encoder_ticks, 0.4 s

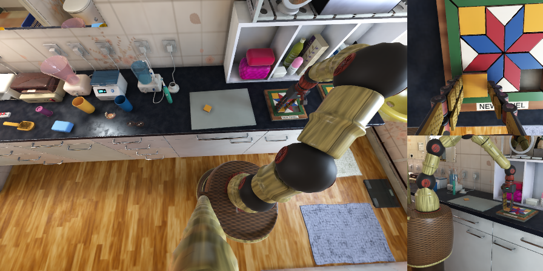R joints 27 19 32 85 0 45 -36, 563 -269 58, 0 1 -100, 16 -99 -1, 44. Torso joints 247. Camera 34 193 812, 36 3 -93, 9 -100 0
2356,2260,2408,3009,2053,2561,1634,44,247

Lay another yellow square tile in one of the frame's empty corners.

2355,2267,2414,3009,2053,2549,1635,41,247
